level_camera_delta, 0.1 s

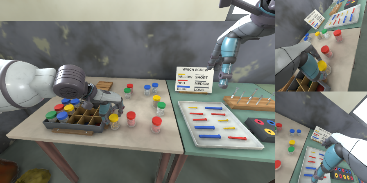R 269 150 341, 0 100 0, 32 0 95, 119, tips 21 -14 152, 30 130 154, 6 130 155. L -113 386 367, 0 100 -1, -71 -1 -70, 28, tips 21 -24 153, 22 -90 155, 9 -54 93. Camera 456, 0 55 84, 100 0 0

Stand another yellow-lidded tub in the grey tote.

R500500500500500500500t500500500 L500500501500500500482t500495499i500508499m500499500
